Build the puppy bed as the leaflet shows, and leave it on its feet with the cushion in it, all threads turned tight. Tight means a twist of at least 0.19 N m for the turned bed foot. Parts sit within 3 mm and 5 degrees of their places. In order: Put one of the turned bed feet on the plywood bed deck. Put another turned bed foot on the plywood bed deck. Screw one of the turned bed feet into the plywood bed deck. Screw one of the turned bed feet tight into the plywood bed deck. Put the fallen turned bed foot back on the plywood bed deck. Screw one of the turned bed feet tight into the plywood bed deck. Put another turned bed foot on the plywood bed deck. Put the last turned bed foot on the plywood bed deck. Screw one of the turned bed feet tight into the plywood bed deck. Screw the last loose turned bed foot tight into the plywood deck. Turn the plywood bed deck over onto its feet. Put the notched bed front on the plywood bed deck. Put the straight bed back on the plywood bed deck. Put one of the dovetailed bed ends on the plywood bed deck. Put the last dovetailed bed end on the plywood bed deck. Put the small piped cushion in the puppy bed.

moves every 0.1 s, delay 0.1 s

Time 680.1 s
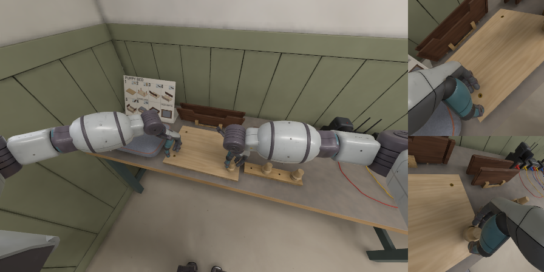C547 R536656345477596483578529555045t521525653i534591654m509591655e633570300 L454658366491595471469470410045t521474653i533410655m509409655e355576296 E505547

R498500502500447501500 L498500500501448501500e509514504
R497500501500445501500 L497500499501445501500
R497499501500444501500t500502500i500498500m500497500e515478490 L497500499501444501500t500496500i500503500m500504500e516517510
R497500500500445501500t500506500i500495500m500493500 L498500499500445502500t500492500i500506500m500507500
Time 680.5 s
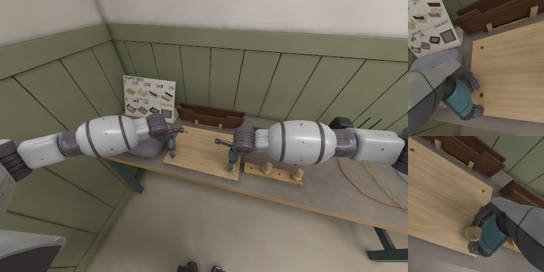C547 R536656345496596471518529594045t521525653i534591654m509591655e639562297 L454657366513595473539470413045t521474653i533410655m509409655e359582298 E505547

R498499500500447502500t500509500i500492500m500499500 L498501498500447502500t500494500i500509500m500510500
R497500499499450502500t500510500i500490500 L499501497500450502500t500495500i500505500m500506500e520520511
R497500498499452502500t501502500i499499500m500496499e501481503 L500501497500453501500t500496500i500505500m500505500
R498500497499465501500t501499499i499500499 L500499498499465501500t500496500i500504500
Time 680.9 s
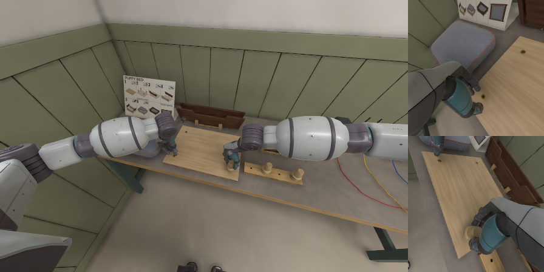C547 R536656345517596476450529581033t521534653i534586655m509589655e641554296 L453657366528595489588470462028t521467653i533418655m509419655e366589301 E505547

R499500498499484501500t501500499i499499499 Lt500497499i500502499m500503499
Rt500500499i500499499m500497499 L500500499t501486496i499508498m500508497
R500501498499502501500 L500500500500501501500t500498500i500501500m500502500
R500501498499513500500 L500499501500513501500t501492498i500504499m500503499
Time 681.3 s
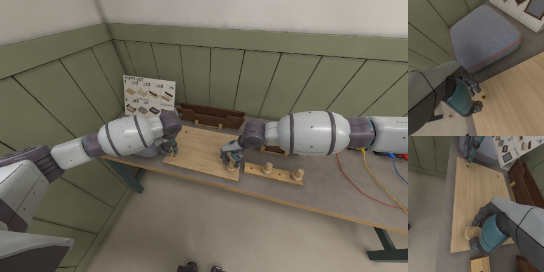C547 R536656346521596480432529567034t522533652i533587654m508588655e641553296 L453658366529595494594470483012t522457651i533424653m509425653e368591302 E505547

R501501498499531500500 L501500501500530500500t499506502i501497501m500496501
R502501499499543500500 L501500502500543500500e484481494
R503501500500550500500 L502500501500549499500
R503501499500552500500 L502498502500551499500
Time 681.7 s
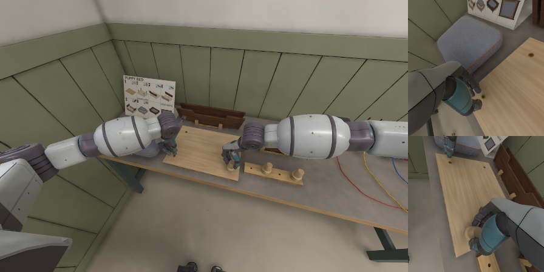C547 R536656346511596473466529590034t521533652i533587654m509588655e641558295 L454658366523596482578471445019t521462653i534422654m509422654e364586300 E505547

R503502499500555500500t500502500i500498500m500497499e492520505 L502500501500553499500e481481490
R502501499500557500500 L503500501500556499500
R502500499500557499500t500502500i500497500m500498500 L502500501500556498500
R502500499500555499500t501504500i500497500m500497500 L502500500500554498500e487484493
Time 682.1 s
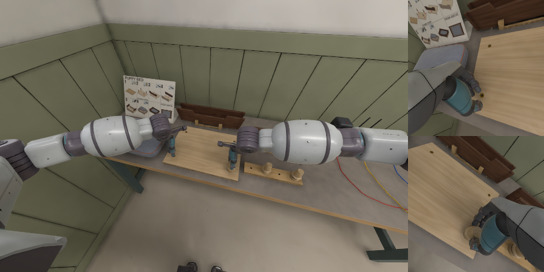C547 R536656345487596473538530588032t521533652i534586654m509585653e637566297 L454658366504595470518470406020t521463653i534422654m509422654e357579297 E505547

R502501498500553499500t501506500i499496500m500497500 L502500499500551498500
R501501498500550499500t502508499m500497500e482519511 L502500499500549498500
R501501498500549499500t502510498i499496499m500495499 L502500499500548498500
R500501499499548499500t503511498i500494499m500495499 L502499499500547498500
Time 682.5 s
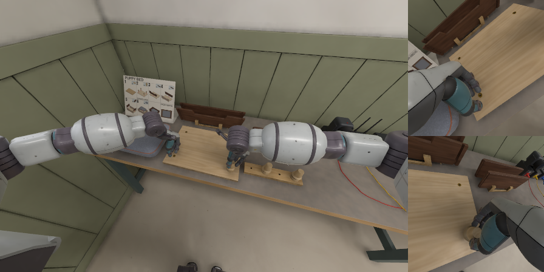C547 R536656345473596488586530541030t520533653i533585654m509582654e631574300 L454658366484595475451470418021t521463653i534422654m509422654e355574297 E505547

R500501499499548499500t503513497m500494498 L502501498499547499500e504492508
R500501499499548499500t504514497 L502501498499547499500
R500501499500548500500t505515497i499494499m500493498 L502500499499547499500
R500502499500549500500t505516496 L501501497499548499500
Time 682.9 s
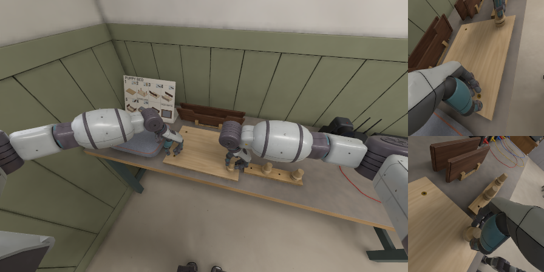C547 R536656345472596507593529479029t519533653i534583654m509582654e626583301 L454658366473596490411471466021t521463653i534422654m509422654e357572301 E505547

R499502499500550500500t505517496 L501500498499548499500
R499502500500552500500t506518495i499494498m500493497 L501500498499550500500e515500517
R499502500500555500500e497518492 L501500498499553500500
R500502500500558500500t506520495i499492498m500492497 L500500498499557500500
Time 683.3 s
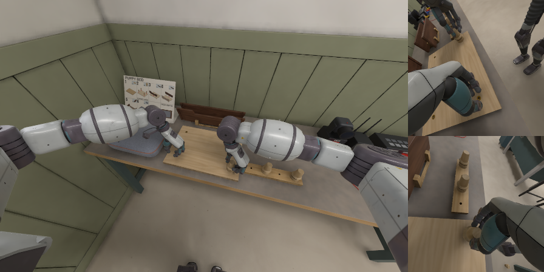C547 R536656345483596524558529424028t520533653i534583654m509582654e623591299 L454658366473596510410471531021t521463653i534422654m509422654e362572306 E505547

R500501500500561500500 L498500498499560501500
R499502500500564501500t506521494i499491498m500490497 L498501497499562501500e520497520
R499502500501565501500t506522494 L498500498499563501500
R500501500501565500500t506524494 L498498499499563501500
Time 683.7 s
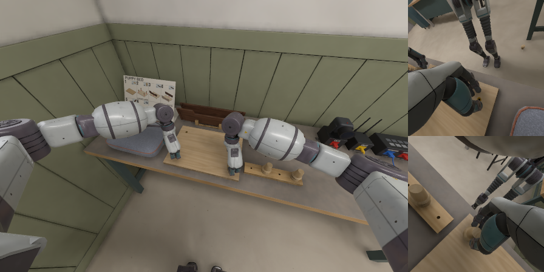C547 R536656345507596529480529406028t520533653i534583654m509581654e625598293 L454658366490596528464470588021t521463653i534422654m509422654e369571313 E505547

R501502500500564500500 L498500499499563501500e513492514
R500502500500564501500t503513497i499495499m500495498 L498500501500562501500t500503500i500497500m500497500
R501502500501563501500t500500499i500499500m500499500 L498499501500561501500t500507500i500493500m500493500
R501502499501551500500t500499500i500501500m500501500 L499499500500550501500t500509500i500490500m500490500e503489506
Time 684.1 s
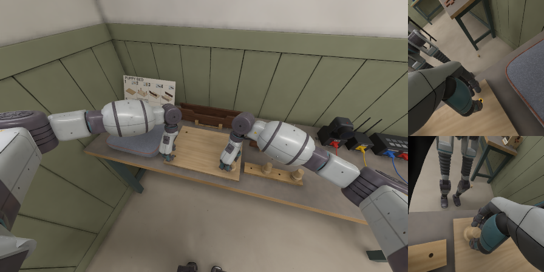C547 R536656346526596513415529457029t519533653i534583654m509582654e629603283 L454658366515595526546470584024t521464653i534420654m509420654e372568317 E505547

R501501499500528500500 L499499500500528501500t500509500i500491500m500491500
R501501499500510500500t502500500i500502500m500501500
Ri500502500
Rt501496500i500505500m500505500
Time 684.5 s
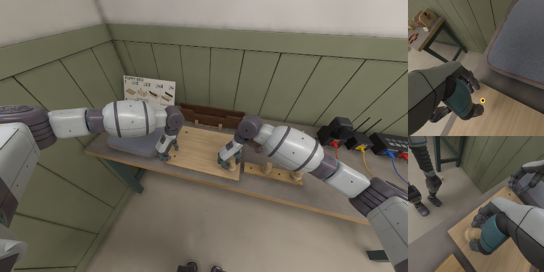C547 R536656345529596503405530489033t520531653i534584654m509584654e631605280 L453658366523596519572470563044t521474653i534410654m509410654e372565318 E505547

Rt501494500i500506500m500507500
Rt501495500m500508500
R499500499m500507500
Rt501500500m500502500
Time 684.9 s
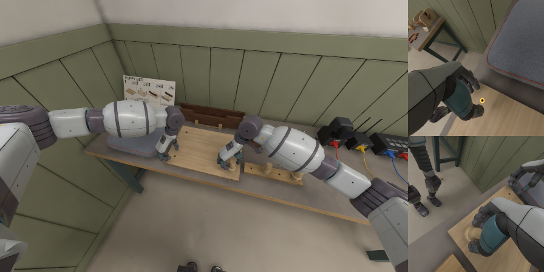C547 R536656345529596503405530489046t521525653i534590654m509592654e631605280 L453658366522596519572471563044t521474653i534410655m509410654e372565318 E505547

Rm500499500
hold
Rm500498500
R500500499500497500500 L501500500500497500500
R500500498500479500500 L501500499500479500500
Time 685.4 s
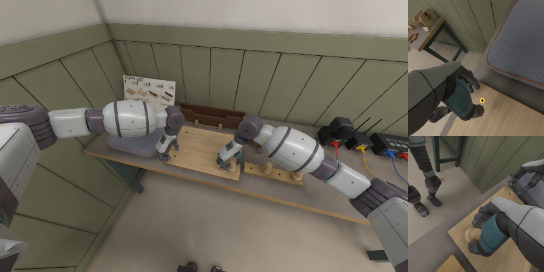C547 R536656345529596503405530489045t521525653i534590654m509591654e631605280 L453658366522596519572471563044t521474653i534410655m509410654e373566318 E505547

R501500498500458500500 L502500498500458500500
R501500498500445500500 L502501498500445500500e498511495
R501500498499441500500 L502501500500442500500
R502500498499441499500 L502500500500441500500
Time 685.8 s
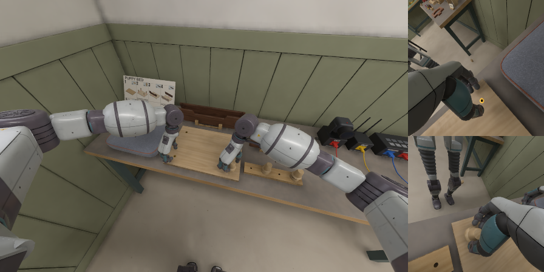C547 R536656345522595520427530438044t521525653i534590654m509591654e628601287 L454658366507595529524470592044t521474653i534410655m509410654e372570316 E505547

R502500499499442499500 L503500500500441500500e489506488
R503500499499442499500 L503500500500441500500
R503500500499441499500 L502500502500441499500
R503500500499441499500 L502501501500441499500e481502482
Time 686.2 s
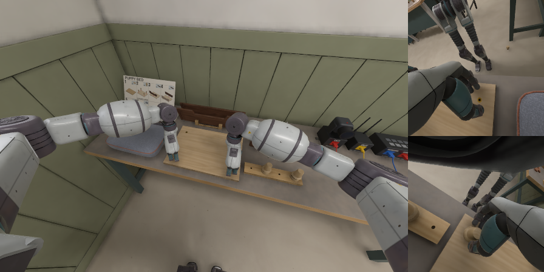C547 R536656345500595530496530405044t521525653i534590654m509591654e624596296 L454658366483595524448470580044t521474653i534410655m509409654e367573311 E505547

R503500501500442499500 L501500503501442499500
R503499501500444499500 L501499503501445499500
R503500501500447499500 L500500502501447499500e482498482
R502499502500450499500e505477508 L500499502501449500500
